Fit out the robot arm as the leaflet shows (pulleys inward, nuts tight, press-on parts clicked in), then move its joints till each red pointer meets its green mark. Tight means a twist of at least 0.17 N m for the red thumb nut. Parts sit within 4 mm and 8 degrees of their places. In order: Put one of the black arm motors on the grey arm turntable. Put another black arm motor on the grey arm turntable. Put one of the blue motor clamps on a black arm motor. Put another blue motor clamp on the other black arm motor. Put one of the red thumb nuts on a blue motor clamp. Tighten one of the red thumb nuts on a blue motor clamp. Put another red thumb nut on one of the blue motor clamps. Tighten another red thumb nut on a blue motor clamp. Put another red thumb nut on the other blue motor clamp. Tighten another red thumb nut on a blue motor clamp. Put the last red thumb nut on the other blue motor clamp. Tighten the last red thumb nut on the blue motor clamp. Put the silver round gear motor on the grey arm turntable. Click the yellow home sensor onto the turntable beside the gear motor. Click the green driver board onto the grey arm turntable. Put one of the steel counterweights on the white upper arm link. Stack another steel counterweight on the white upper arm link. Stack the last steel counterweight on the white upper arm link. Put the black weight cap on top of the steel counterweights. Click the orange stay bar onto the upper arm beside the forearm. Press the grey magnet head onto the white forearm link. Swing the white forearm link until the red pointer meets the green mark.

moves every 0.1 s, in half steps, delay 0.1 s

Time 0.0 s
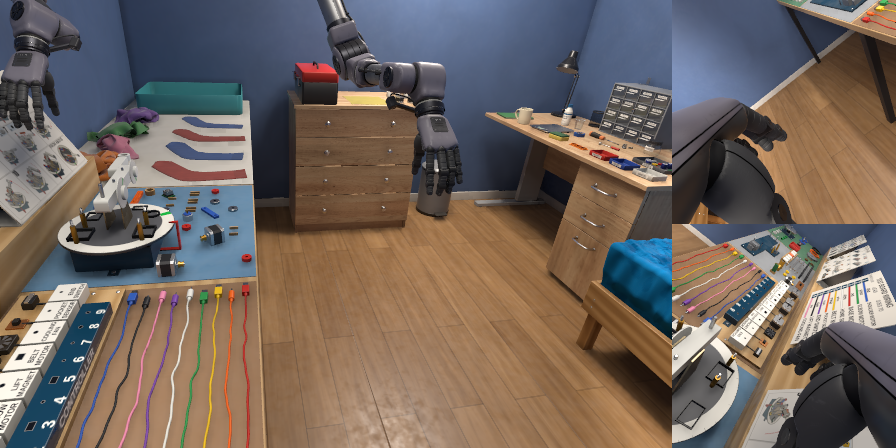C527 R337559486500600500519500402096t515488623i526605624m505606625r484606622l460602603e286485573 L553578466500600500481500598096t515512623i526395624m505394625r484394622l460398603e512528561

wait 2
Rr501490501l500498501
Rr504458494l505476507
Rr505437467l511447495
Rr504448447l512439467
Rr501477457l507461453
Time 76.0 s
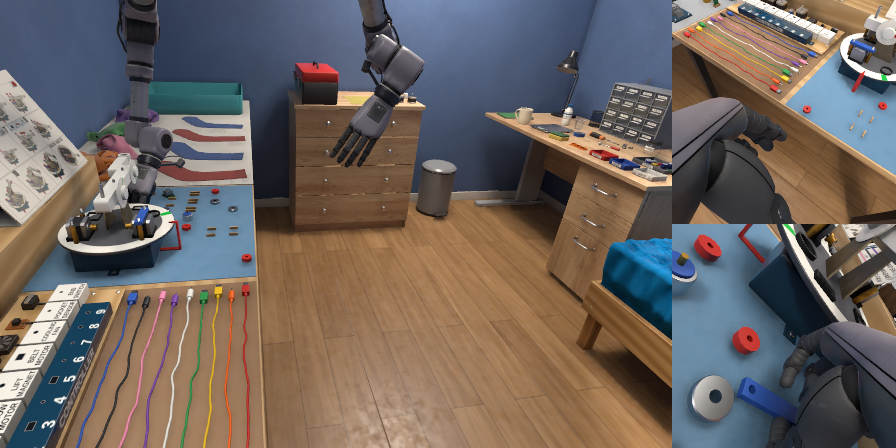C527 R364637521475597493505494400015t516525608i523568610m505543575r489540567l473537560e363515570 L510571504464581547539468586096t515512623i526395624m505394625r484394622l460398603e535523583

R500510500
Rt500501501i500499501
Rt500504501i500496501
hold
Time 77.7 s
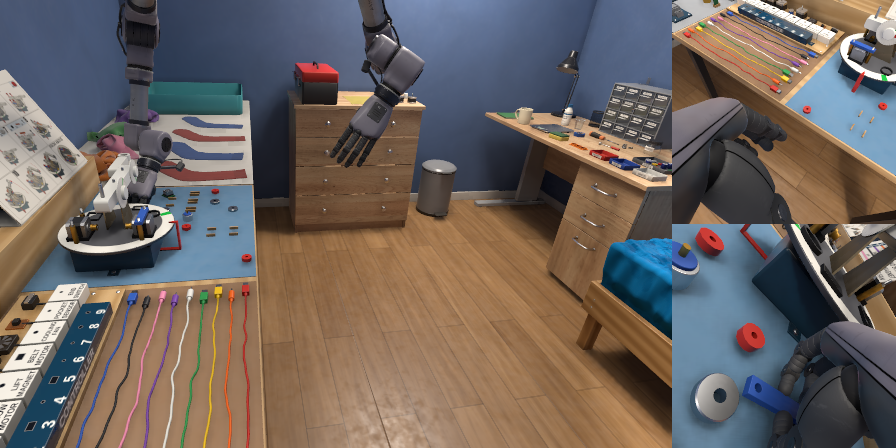C527 R364638520476597493504494400005t515531608i522559609m505543574r489540566l473537559e364516569 L510571503464581547539468586096t515512623i526395624m505394625r484394622l460398603e535523583

Ri500496499m500500497r500500497l500500497
Rm500500497r500500497l500500498
hold
R500502503m500500497r500500497l500500498
R500498503
R502490504t501504499m500500497r500501498l500501498
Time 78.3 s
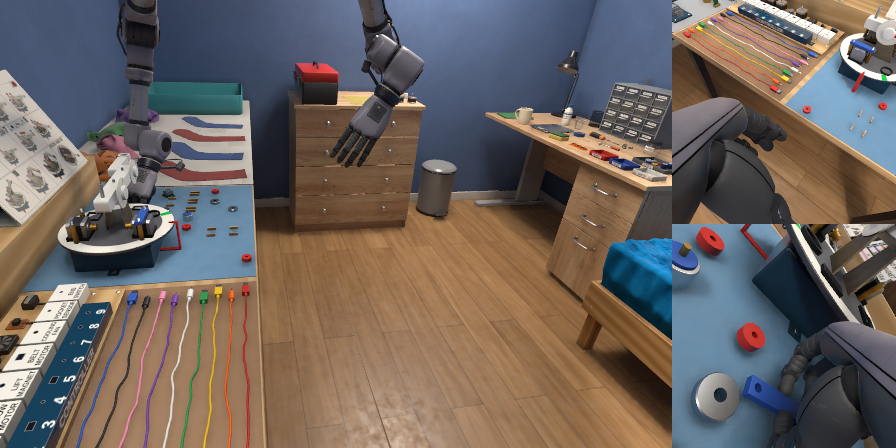C527 R364638520475597493504494400004t515531608i522558609m505543569r489540561l473537555e364516569 L510571503464581547539468586096t515512623i526395624m505394625r484394622l460398603e535523583

R512474511500498500500m500500497r500501498
R529462519498496499500t501502499i500498499m500501499r500502499
R555456526496494495500r500501501l500501500
R578452523493494492500m500500502l500501501
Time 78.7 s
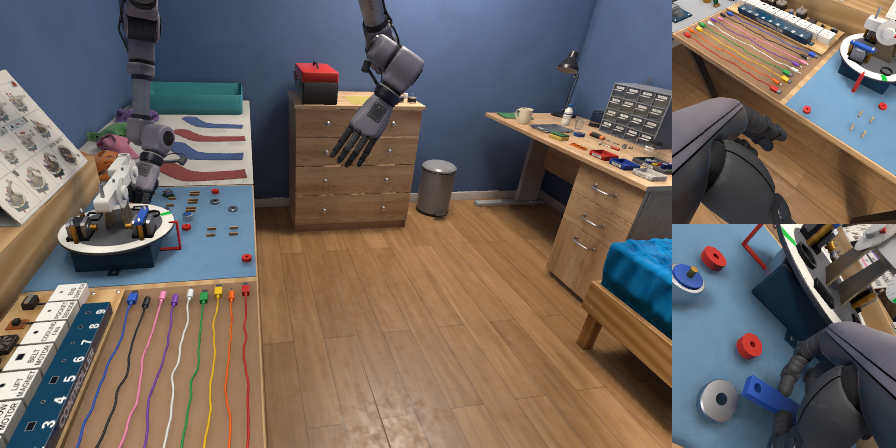C527 R367633523476597493506494400004t515532608i522558609m505544565r488541558l473538553e364512573 L510571504464581547539468586096t515512623i526395624m505394625r484394622l460398603e536523583

R583446502488500493500t500503499i500497499
R579440477480508493500t500504499
R560434450475514494500i500496499m500500499
R537430430472522494500t501505499i500496498r500500499l500500499
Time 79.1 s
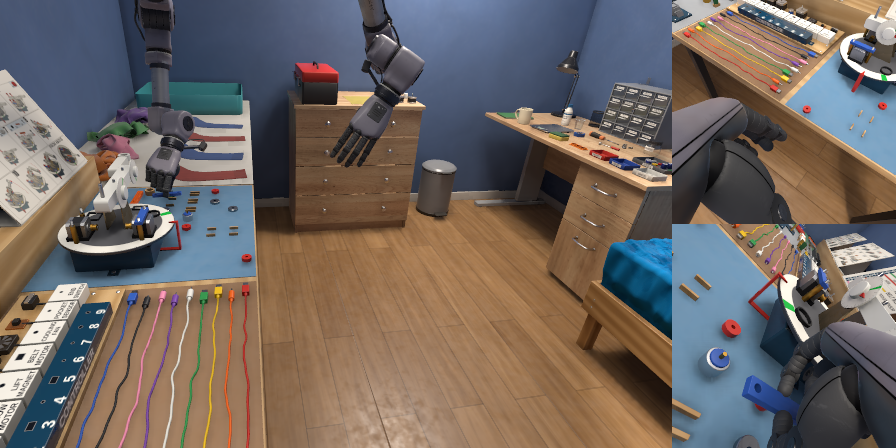C527 R384621523480597484505485401004t515531608i522558609m505544567r488542560l473539554e373505583 L510571504464581547539468586096t515512623i526395624m505394625r484394622l460398603e535523583

R513430422471528496500i500495498m500501498r500500498
R499426420470532497500l500500498
R480426426470534500500
R467426431470538500500
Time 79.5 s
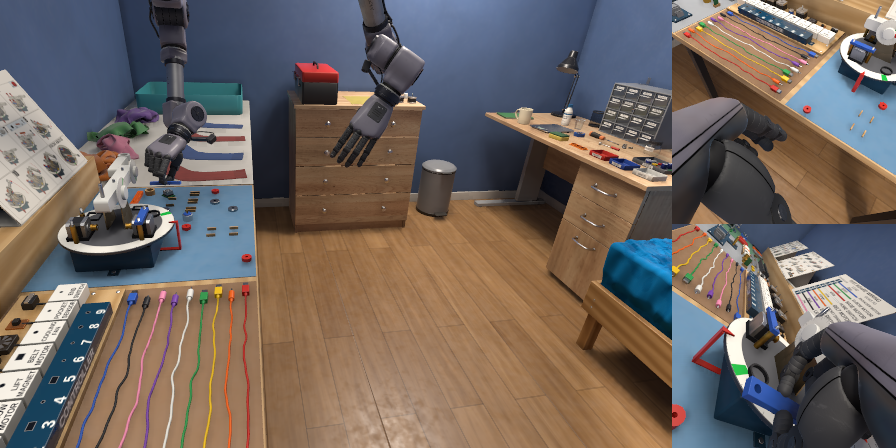C527 R389607508479593470488467406004t515532608i522558610m505544566r488542558l473539553e381504586 L510571504464581547539468586096t515512623i526395624m505394625r484394622l460398603e535523583

R454424438473542500500
R443424446474544498500
R433428456477546498500
R423430463478550496500
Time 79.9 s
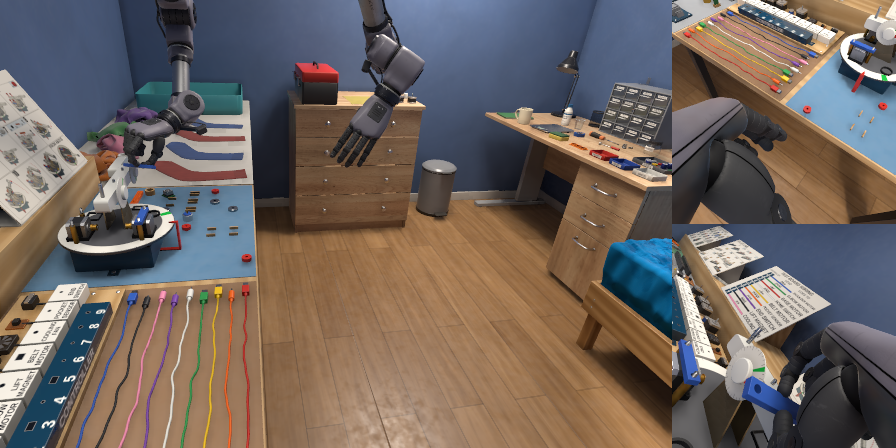C527 R378588492468585458458448425004t515532608i522558610m505545565r488542558l473539552e385505587 L510571504464581547539468586096t515512623i526395624m505394625r484394622l460398603e536523583

R416436473480556493500
R407442478484560488500
R407458481491562481500
R411478479499560474500
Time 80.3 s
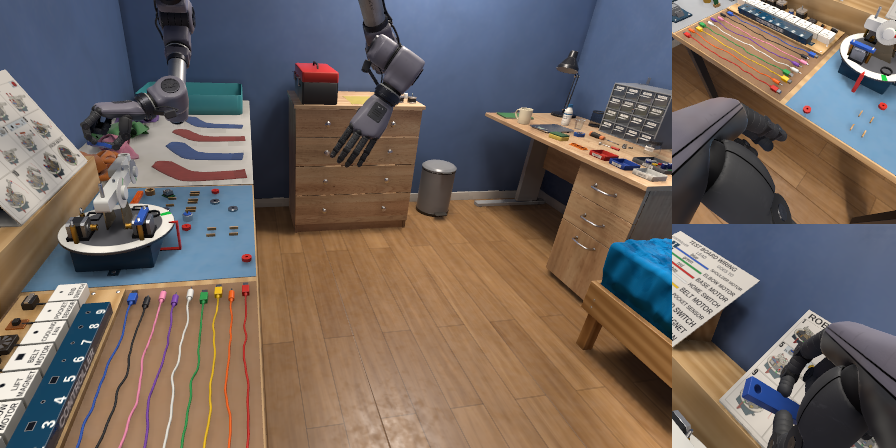C527 R360574486458582462430444456004t515532608i522558610m505545565r488542558l473539552e384508584 L510571504464581547539468586096t515512623i526395624m505394625r484394622l460398603e536523583

R425500467508552466500
R438518452517540463500
R449532435529528464500
R453538423537520467500
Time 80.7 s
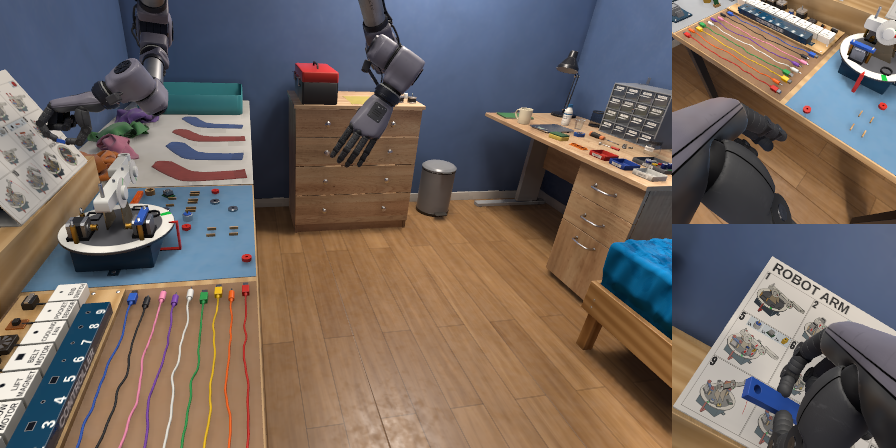C527 R343573480469593481407467485004t515532608i522557610m505545565r488542558l473539552e369517571 L510571504464581547539468586096t515512623i526395624m505394625r484394622l460398603e536523583

R453542423544518468500
R454542431547520470500
R463532445541520475500
R478522466530516483500
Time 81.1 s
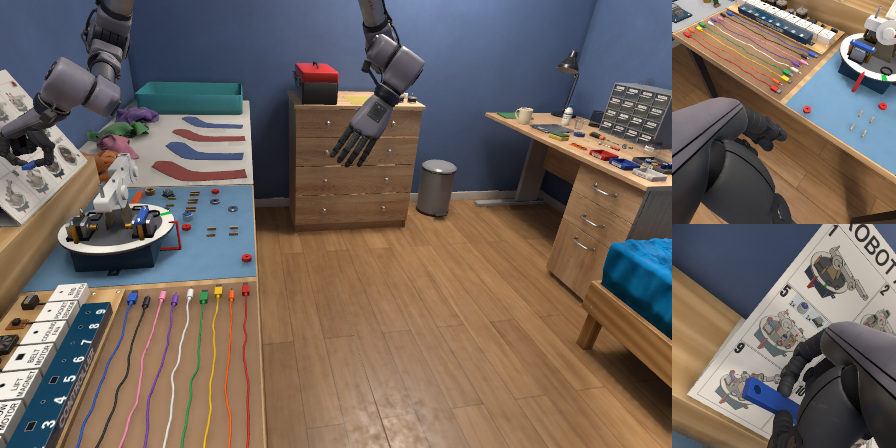C527 R335583465493599513400494494004t515532608i522557610m505545565r488542558l473539552e350524541 L510571503464581547539468586096t515512623i526395624m505394625r484394622l460398603e536523583

R488512486516508492500
hold
Rt501504499i500496498
R500500500500500500500t501502499i500497498r500500501l500500501
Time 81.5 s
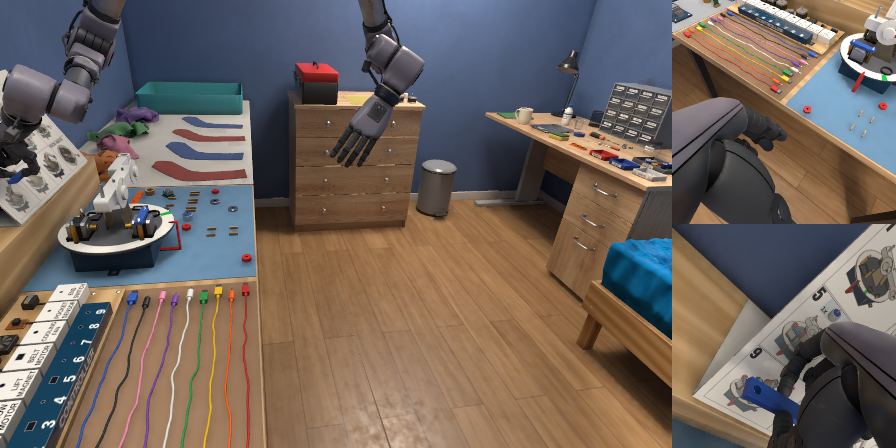C527 R332586462503596527400503501004t515532608i522557610m505545565r488542558l473539552e348525529 L510571504464581547539468586096t515512623i526395624m505394625r484394622l460398603e535523583

Rm500499501l500500502
Rm500499502r500500502
Rt500503499 B499501500
B496509500
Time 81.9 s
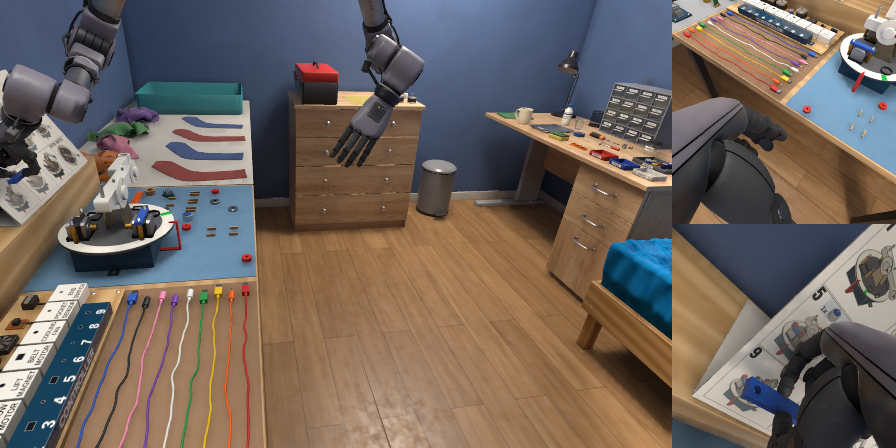C527 R332586462503596527400503501005t515531608i522557609m505544566r488542559l473539554e348525529 L510571504464581547539468586096t515512623i526395624m505394625r484394622l460398603e535523583

B490522500
R506502502 B484535499
B481544499
B480545499
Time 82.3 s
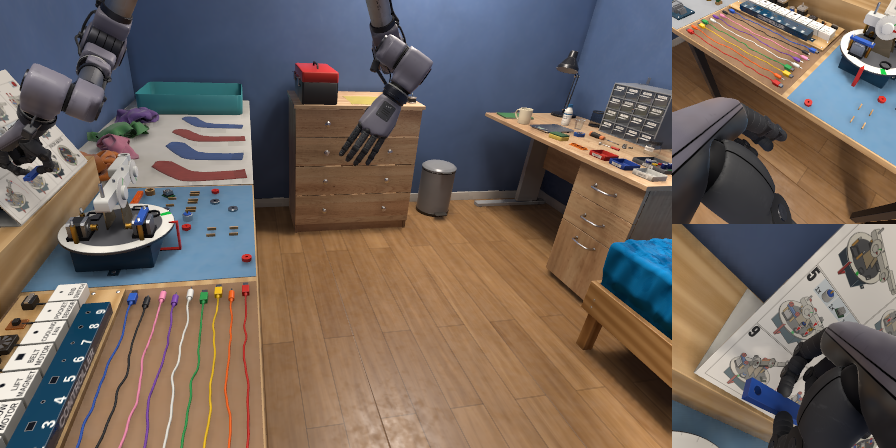C527 R339586467503596527400503501004t514531608i522557609m505544567r488542560l473539554e356525535 L517571509464581547540468586096t515512623i526395624m505394625r484394622l460398603e543523588

B483538499
B488527499
B495512500
hold
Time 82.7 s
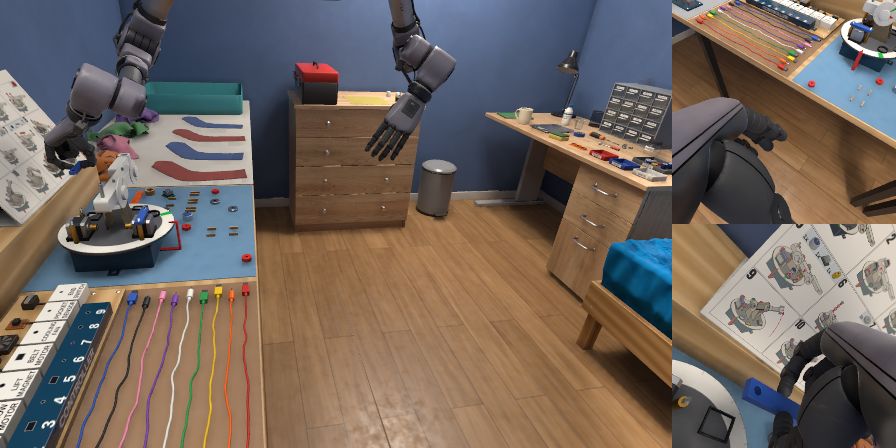C527 R355586478503596527400503501004t514531608i522557609m505544567r488542560l473539554e371525546 L533571520464581547540468586096t515512623i526395624m505394625r484394622l460398603e559523598

hold
hold
hold
hold
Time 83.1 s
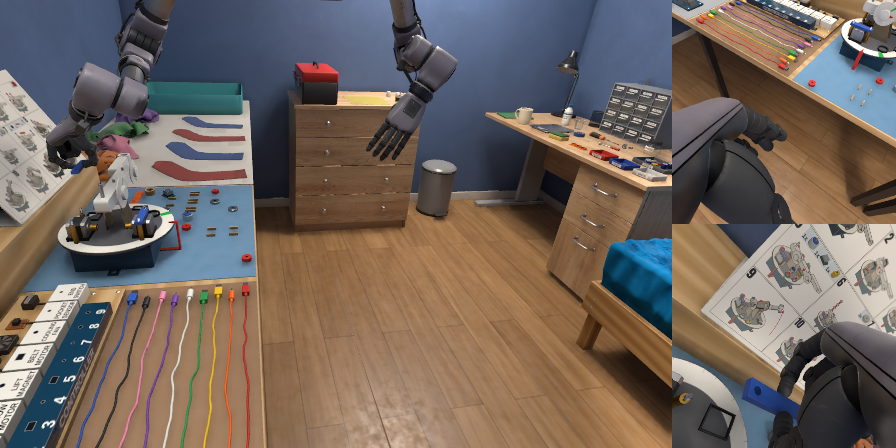C527 R355586478503596527400503501004t514531608i522557609m505544567r488542560l473539554e371525546 L533571520464581547540468586096t515512623i526395624m505394625r484394622l460398603e559523598

R499516482
R498534462
R499550440
R496560430
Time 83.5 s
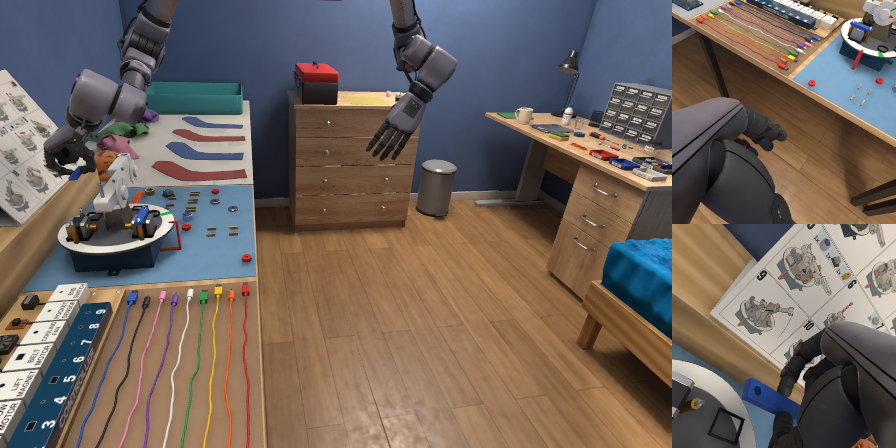C527 R355590474503596527400503501004t514531608i522557609m505544567r488542560l473539554e375529542 L533571520464581547540468586096t515512623i526395624m505394625r484394622l460398603e559523599

R501558431m500500501
R507550443t502504499
R520534470t502505499i500496498m500500499
R528518493r500500499l500500499
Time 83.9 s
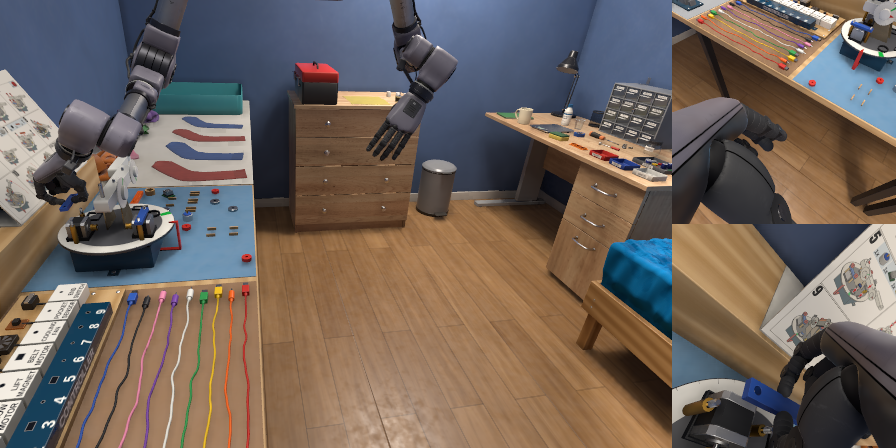C527 R355601461504596528400504501004t514531608i522557609m505544567r488542560l473539554e387535526 L533571520464581547540468586096t515512623i526395624m505394625r484394622l460398603e559523599

R520508503t501504499m500501498
R507502500499500502500t500503499i500497499
Rm500500501l500500501
Rr500500501
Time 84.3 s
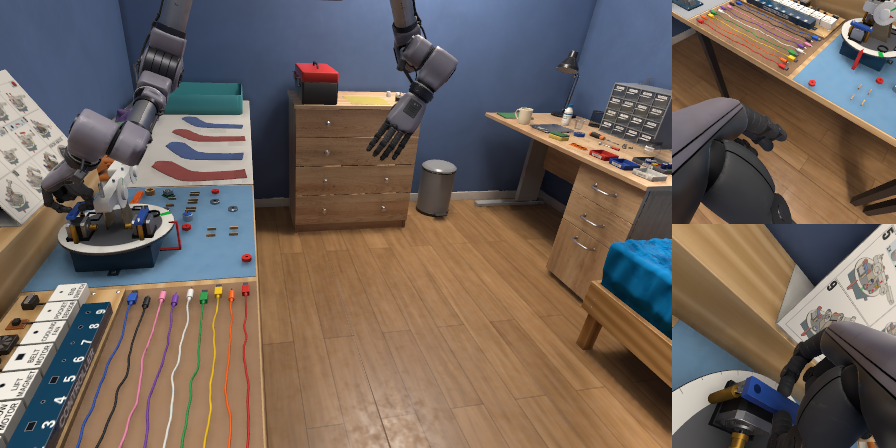C527 R359604459503596527400503501004t515531609i522558610m505544566r488542559l473539553e391536525 L533571520464581547540468586096t515512623i526395624m505394625r484394622l460398603e559523599

hold
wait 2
R498500499
hold
hold
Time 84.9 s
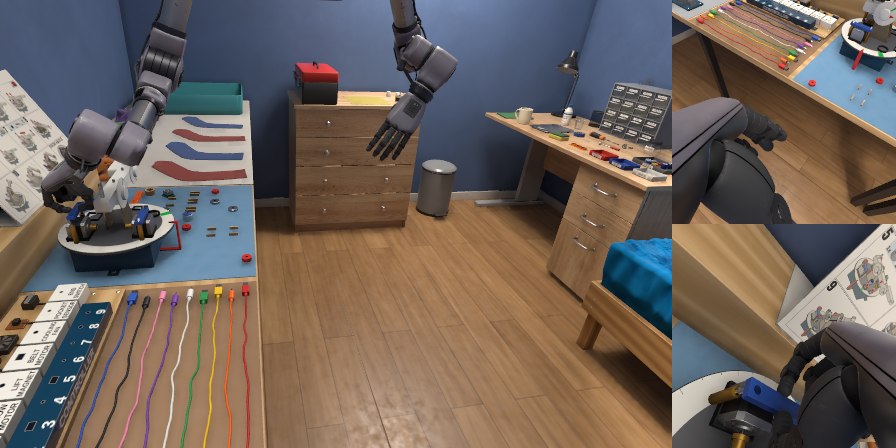C527 R359605459503596527400503501004t514532609i522558610m505544567r488542560l473539554e391536525 L533571520464581547540468586096t515512623i526395624m505394625r484394622l460398603e559523599

hold
R498500499500504500500
R497502498497506500500
hold
R498500499
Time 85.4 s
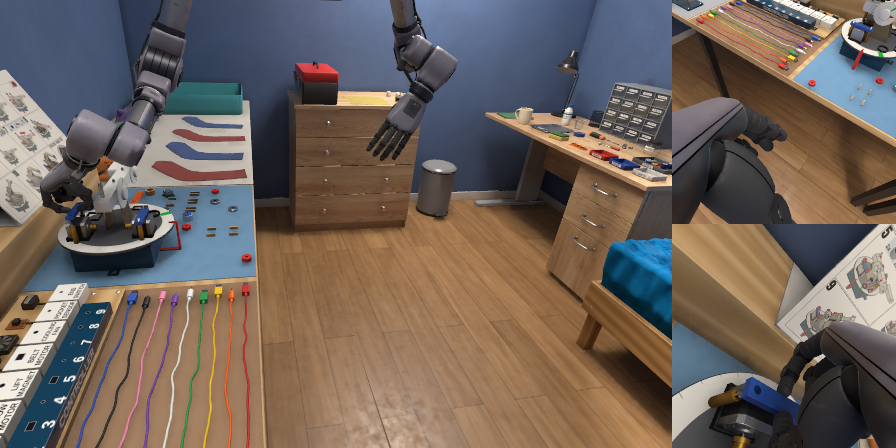C527 R358605458503596526400503503004t514532609i522558610m505544567r488542560l473539554e391536524 L533571520464581547540468586096t515512623i526395624m505394625r484394622l460398603e559523599

R498504499
R500508500
R502508501
R500510500
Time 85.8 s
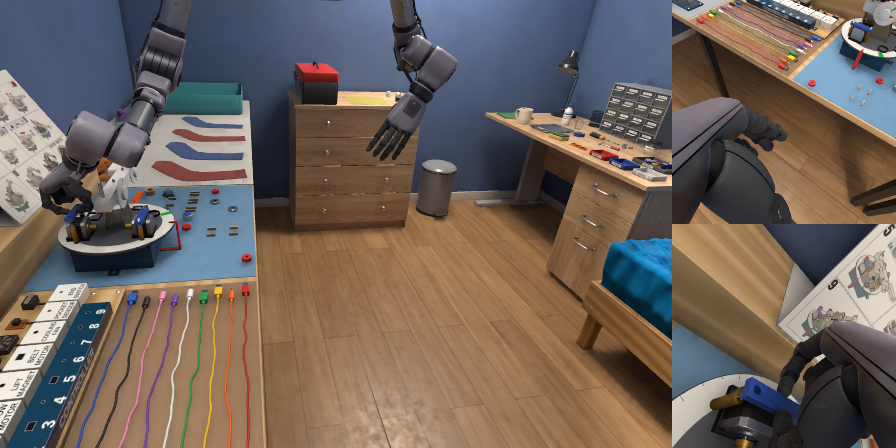C527 R358606458503597526400502504004t514532608i522558610m505544567r488542560l473539554e391536524 L533571520464581547540468586096t515512623i526395624m505394625r484394622l460398603e559523599

R500514500
R502516501
R500512503
R500508503
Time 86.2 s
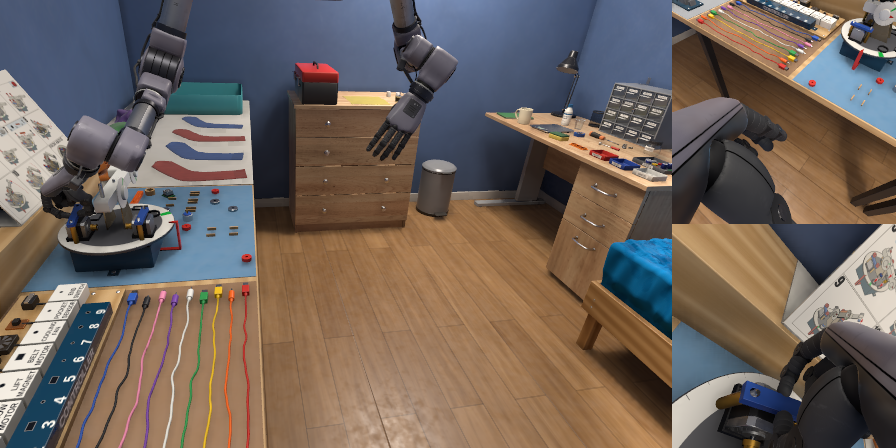C527 R358608458503597526400502504004t514532608i522557609m505544567r488542560l473539554e393536523 L533571519464581547540468586096t515512623i526395624m505394625r484394622l460398603e559523599

Ri500497499
Rt502504499
Ri500496498m500500499r500500499l500500499
Rt502505499m500500498
Rr500500498l500500498
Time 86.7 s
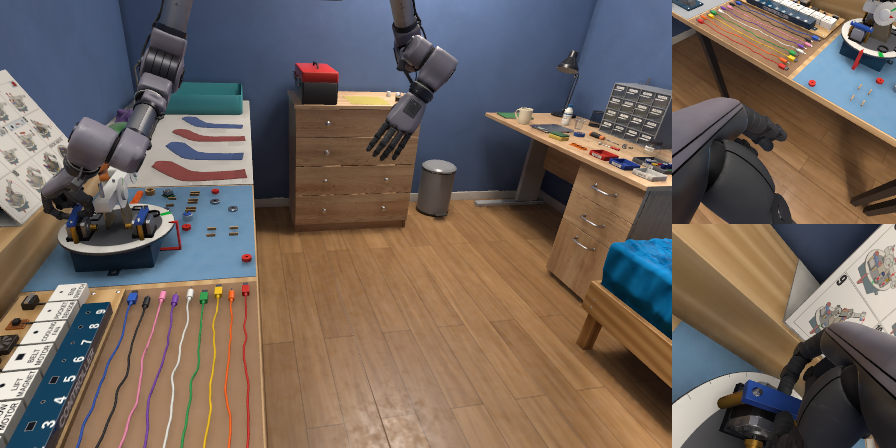C527 R358608458503597526400502504004t514532608i522557609m505544567r488542560l473539554e393536523 L533571520464581547540468586096t515512623i526395624m505394625r484394622l460398603e559523599

R500494503
R500484503
R499480502
R497476500
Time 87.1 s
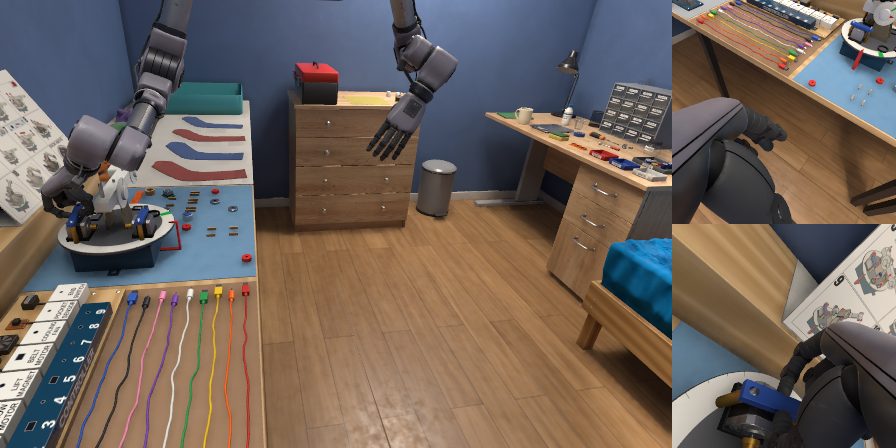C527 R359607458503597526400503504004t515531608i522557610m505544565r488542558l473539552e392536523 L533571520464581547540468586096t515512623i526395624m505394625r484394622l460398603e559523599

R498482499i500495497
Ri500497499
Rt500502499
Rt500501501i500500502m500500509r500498508l500498507
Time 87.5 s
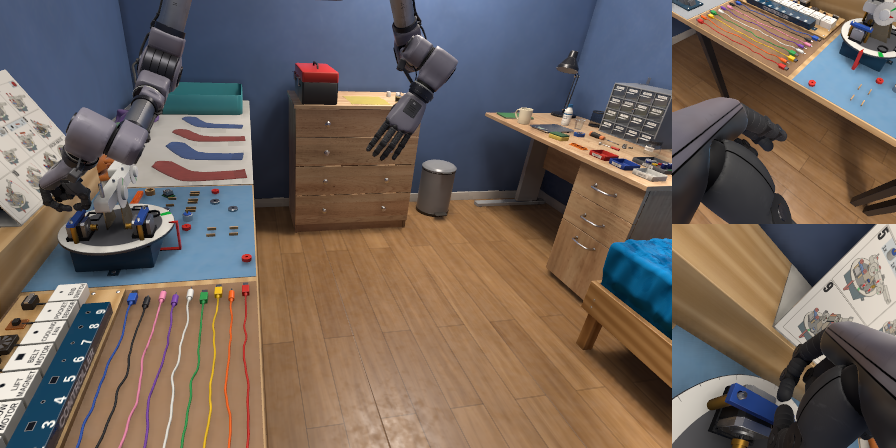C527 R358604458503597526400502504000t516536607i521553607m505544565r488542558l473539552e391536524 L533571520464581547540468586096t515512623i526395624m505394625r484394622l460398603e559523599

Rt500503501i500498502
Rt500503502i500497502r500499507
R500496500t500504501
R500490500t500504500
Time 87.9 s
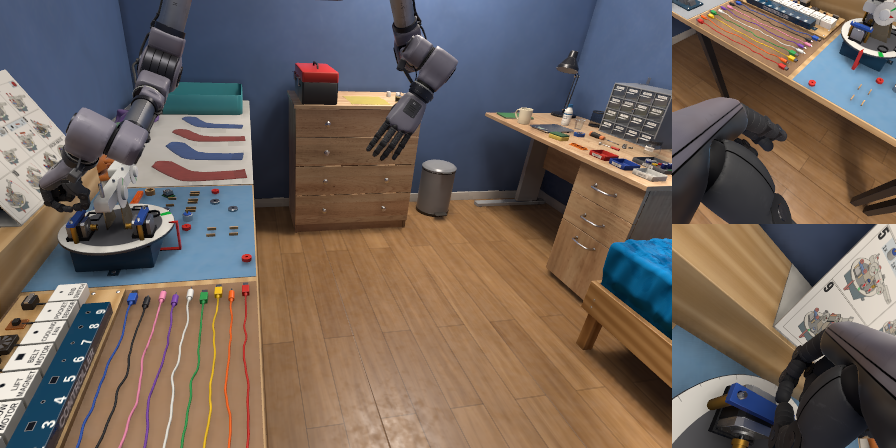C527 R358604458503597526400502504000t516539608i521551610m505544574r489540565l473537559e391536524 L533571520464581547540468586096t515512623i526395624m505394625r484394622l460398603e559523599

Rt500501499i500498498
Rt500502498i500496497m500500498r500500498l500501499
R500500500m500500497r500500497l500500498
R499482494t500503499m500500497r500500497l500500497
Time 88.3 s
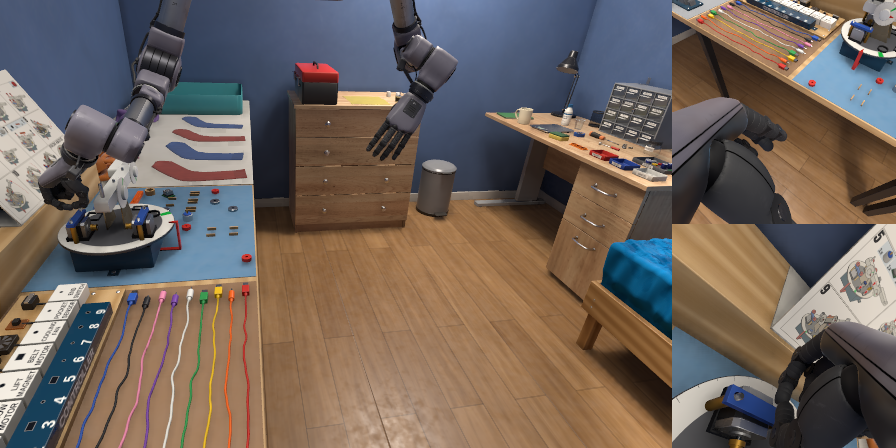C527 R358603458503597526400502504000t516540608i521550609m505544574r489540566l473537559e390536525 L533571520464581547540468586096t515512623i526395624m505394625r484394622l460398603e559523599

R498456489m500500497r500500497l500500498
R498446486m500500497r500501498l500501498
R499452487r500501498
R499470492
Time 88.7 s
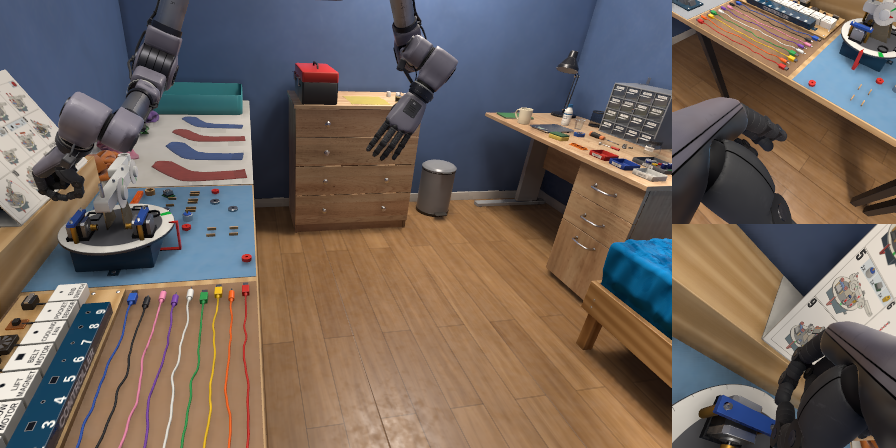C527 R358595456503597526400502504000t515540608i521550609m505544570r489540562l473538556e388535524 L533571520464581547540468586096t515512623i526395624m505394625r484394622l460398603e559523599

hold
Rt501502499i500498499
hold
R501500498
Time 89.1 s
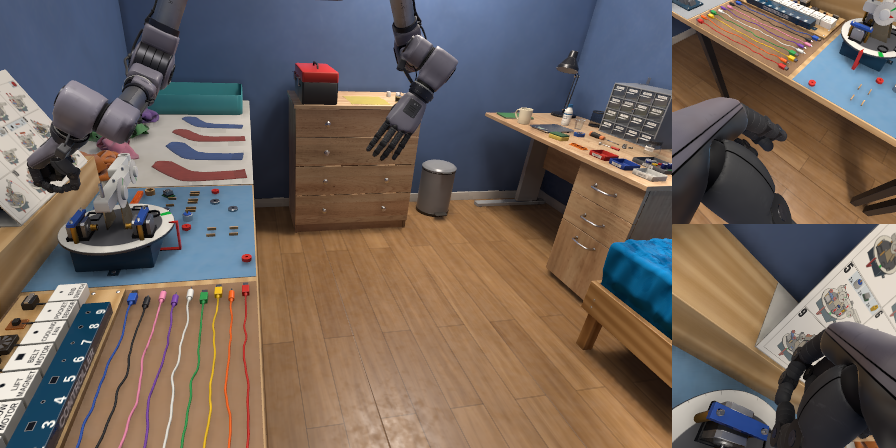C527 R358591455503597526400502504000t515540608i521550609m505544569r488541561l473538555e386534524 L533571520464581547540468586096t515512623i526395624m505394625r484394622l460398603e559523599

Rt500500501i500501502m500499501
Rt499490510i501516513m500499516
Rt497470517i503535518m500514541r500499502l500500501
Rt500457514i504547512m500546552r500499504l500500502
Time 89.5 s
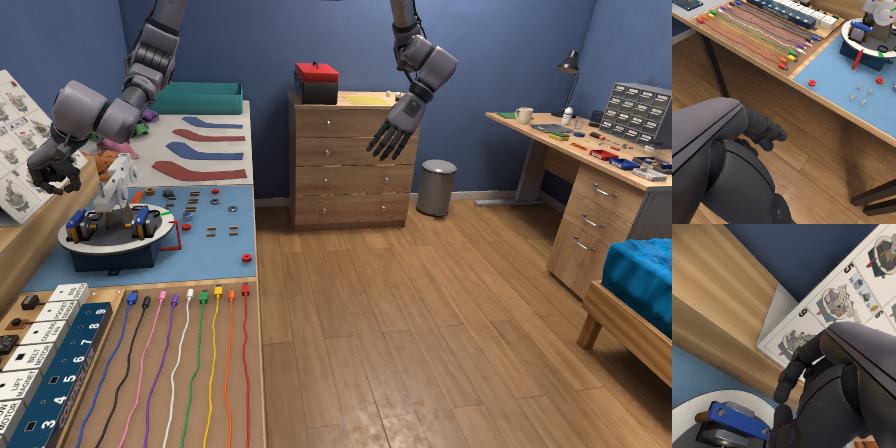C527 R358591455503597526400502504001t515535614i522559619m505542578r488541561l473538555e387534523 L533571520464581547540468586096t515512623i526395624m505394625r484394622l460398603e559523599

Rt501462505i504540501m500557538r500499505l500499504
Rt502475498i502522496m500544516
Rm500524502
Rm500511500
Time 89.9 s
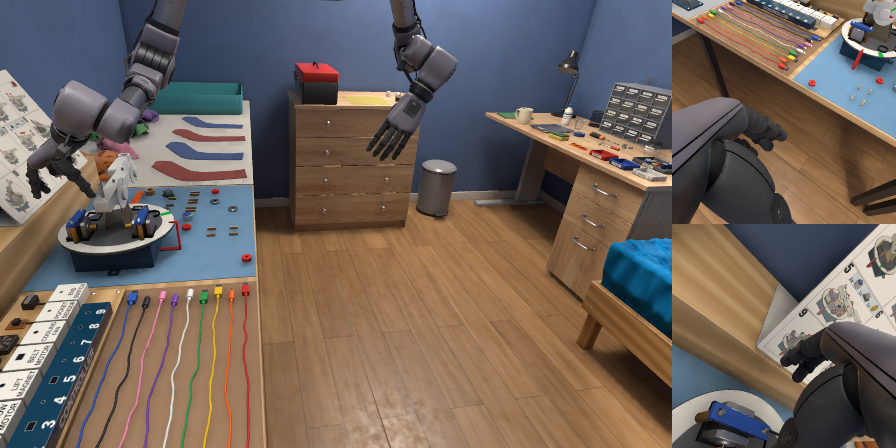C527 R358591455503597526400502504091t515493624i526604625m505595625r489540566l473538559e387534523 L533571520464581547540468586096t515512623i526395624m505394625r484394622l460398603e559523599

hold
hold
Rm500501500
R499500502i500497501m500499500
R495492516499504504500t500503501i499491501m500496500
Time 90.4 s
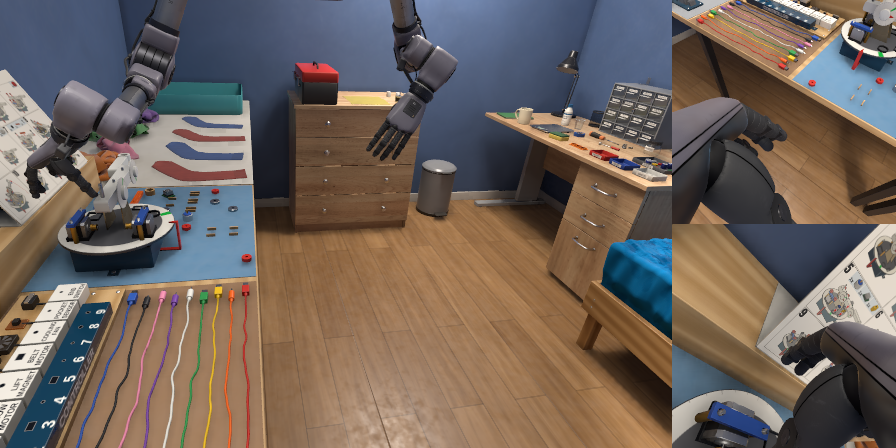C527 R358591455503597526400502504096t515488623i526606624m505606625r489540566l473537559e387534523 L533571520464581547540468586096t515512623i526395624m505394625r484394622l460398603e559523599

R490482537496510509500t500507501i499488501m500492500
R503468554487510511500t500510501i499488500m500490500
R524452562479506509500t500511500i499490500m500489500
R548456563474506501500t500510500i499490500m500489500
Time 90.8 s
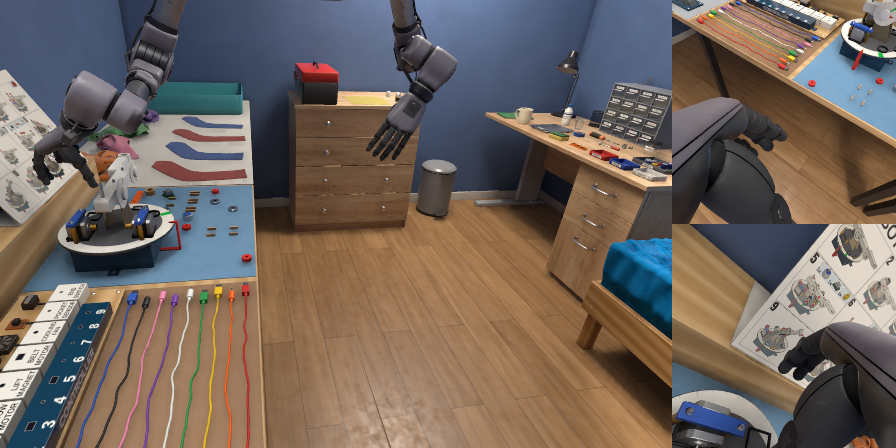C527 R358585464498598519401497509083t515497624i525592625m505597625r489540566l473537559e383533532 L533571519464581547540468586096t515512623i526395624m505394625r484394622l460398603e559523599

R564472562476508492500t500511500i499489500m500489500
R569490561481512489500t500511500i499489500m500489500
R571506562485516484500t500511500i499489500m500489500
R569520561489520482500t500511500i500495500m500489500
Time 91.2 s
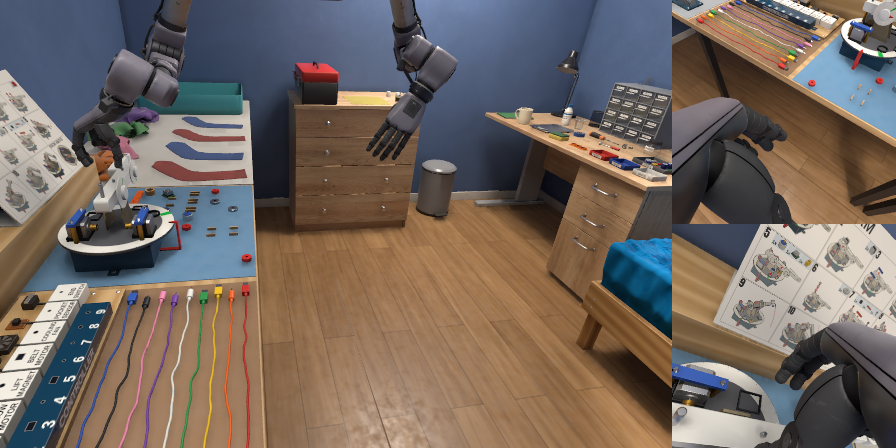C527 R372580477504600501402504517056t515510624i523579625m505583625r489540566l473537559e384532551 L533571520464581547540468586096t515512623i526395624m505394625r484394622l460398603e559523598

R564528562492524484500t500510500i500495500m500495500
R563536563496526485500t500503500i500498500m500495500
R557542564499526487500t500503500
R547548561501526491500i500499500
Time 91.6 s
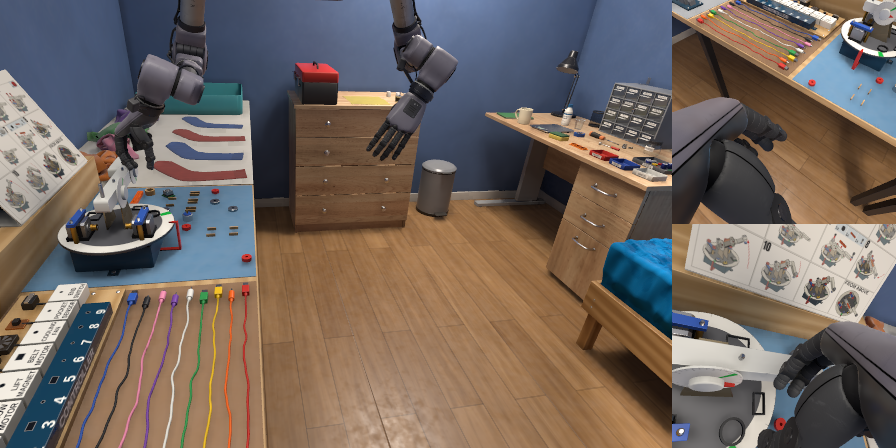C527 R387587490515599494407516534039t515519624i523573625m505574625r489540566l473537559e397532565 L533571520464581547540468586096t515512623i526395624m505394625r484394622l460398603e559523598

R539556561501526496500t500499500i500500501
R526564559503524500500t499500500i500501500
R513572557505522506500t500501500i500500499
R490574545506514512500i500500499
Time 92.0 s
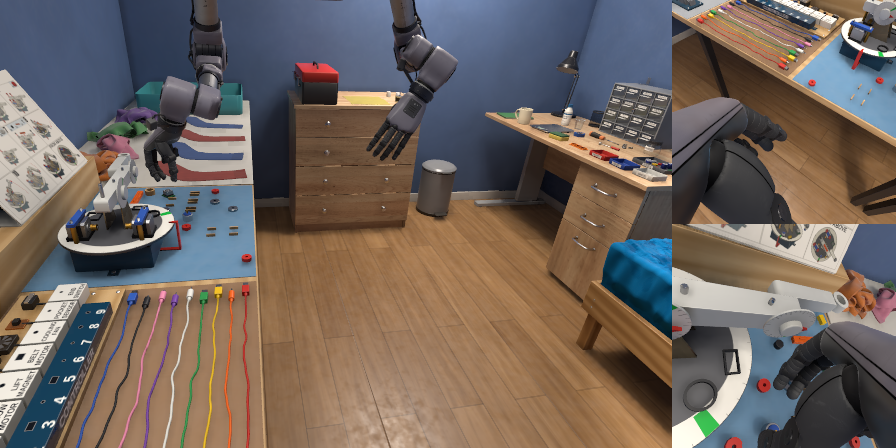C527 R394600504516599493416517552038t515519624i523573626m505573625r489540566l473537559e409531574 L533571520464581547540468586096t515512623i526395624m505394625r484394622l460398603e559523598

R473578537507508515500
R457574528507504518500i500500501
R451570523510500517500
R455554517509498514500
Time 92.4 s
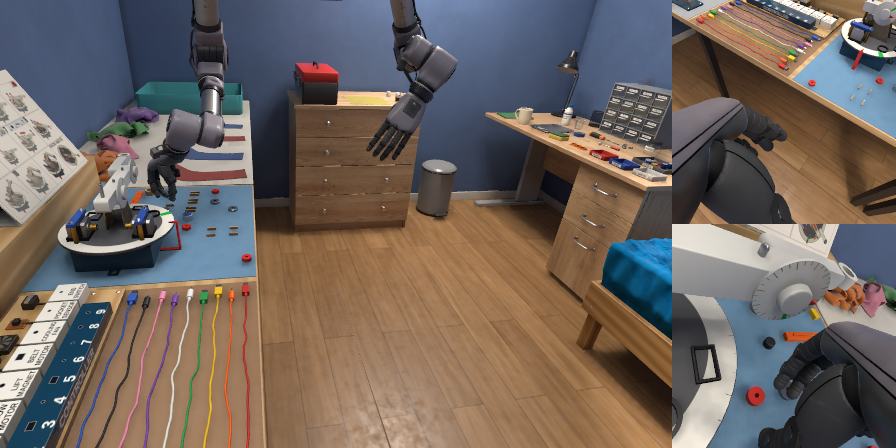C527 R387617512503600498418504557037t515521624i523573625m505573625r489540566l473537559e410532572 L533571520464581547540468586096t515512623i526395624m505394625r484394622l460398603e559523599

R463538513507498510500
R478520506
R492506501500500503500
R500500500
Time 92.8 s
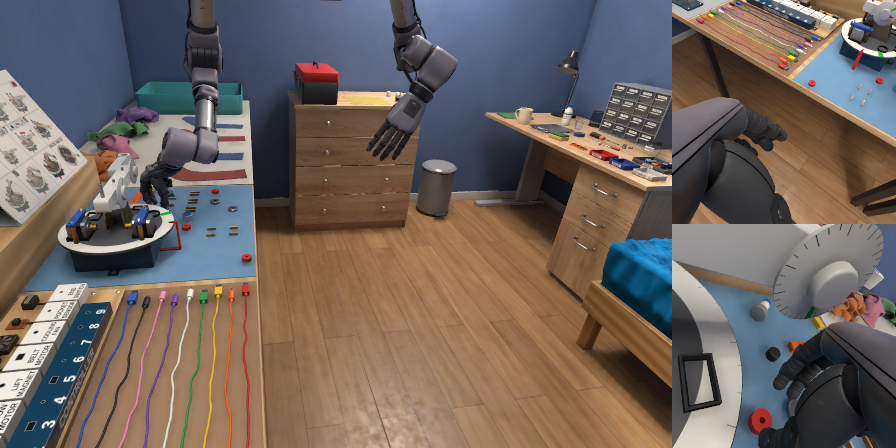C527 R380625514498600502417497556037t515521624i523573626m505573625r489540566l473537559e407534567 L533571520464581547540468586096t515512623i526395624m505394625r484394622l460398603e559523599

hold
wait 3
R502500501
hold
hold
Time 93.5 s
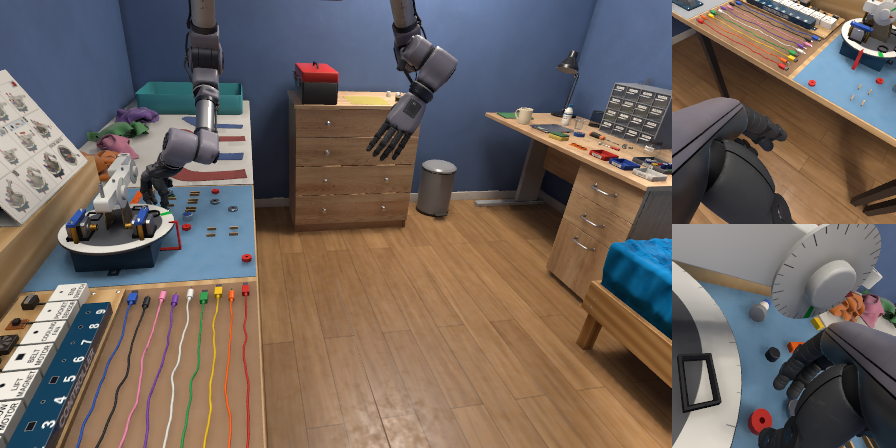C527 R380625514497600502417496556037t515521624i523573626m505573625r489540566l473537559e408534567 L533571520464581547540468586096t515512623i526395624m505394625r484394622l460398603e559523599

R500516500
R500532500
R500536500
R499534502
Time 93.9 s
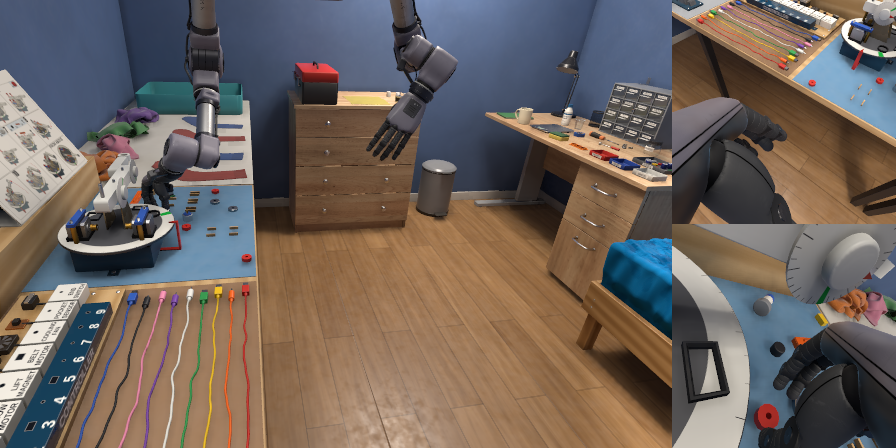C527 R380628514497600502417496556037t515521624i523573626m505573625r489540566l473537559e408535565 L533571520464581547540468586096t515512623i526395624m505394625r484394622l460398603e559523599

R500526500
R502518501
R500508500
hold
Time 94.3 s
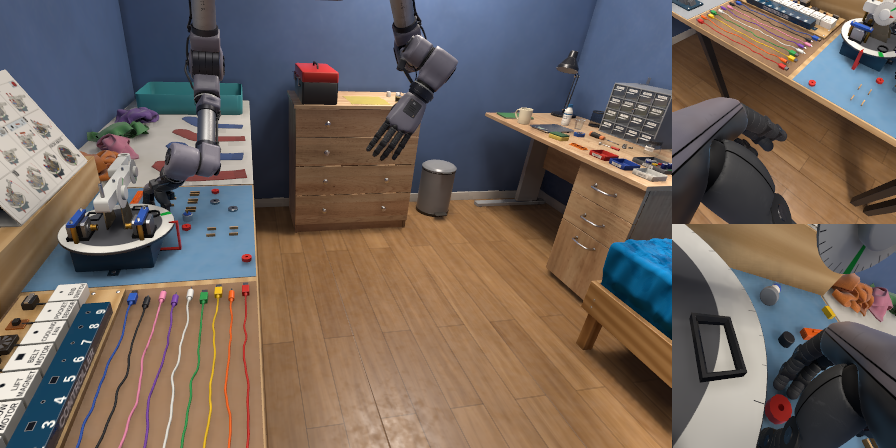C527 R380634514497600502417496556037t515521624i523573626m505573625r489540566l473537559e410536562 L533571520464581547540468586096t515512623i526395624m505394625r484394622l460398603e559523599

R499502502503500500500t500503500i500495500m500496500
Rt500505500i499494500m500495500
Ri499494500m500495500
Rt500505500i499493500m500495500
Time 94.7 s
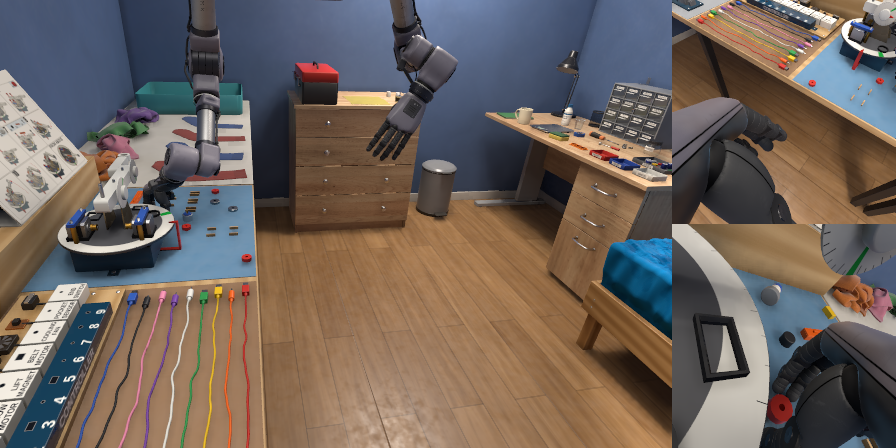C527 R380634514497600502417496556031t515522625i522568626m505569625r489540566l473537559e409536562 L533571519464581547540468586096t515512623i526395624m505394625r484394622l460398603e559523599

Rt500506500i499493500m500495500
Rt501507500i499493500m500495500
Rt501507500i499493500m500495500
Rt501509499i499493499m500495500
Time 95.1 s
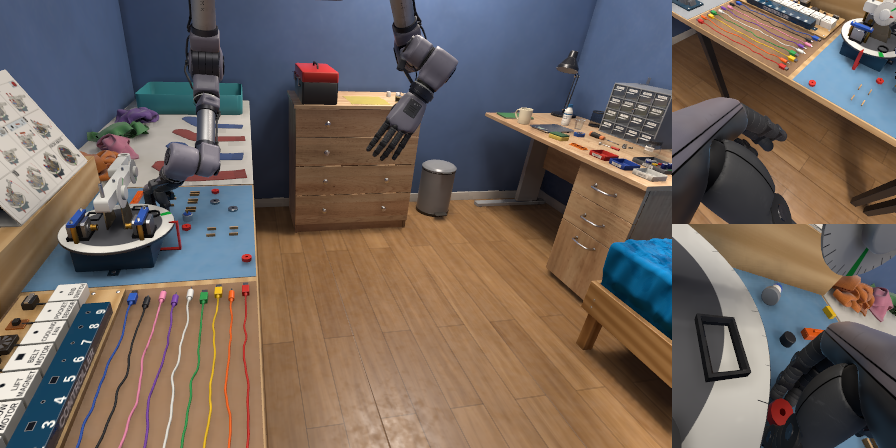C527 R380634514498600502417497556023t514523625i522560626m505563625r489540566l473537559e409536562 L533571519464581547540468586096t515512623i526395624m505394625r484394622l460398603e559523599

Rt501510499i499493499m500495500
Rt501511499i499494500m500495500
Rt501507498i500499499m500499499
Rt502514497i500496498m500497498r500500499l500500499
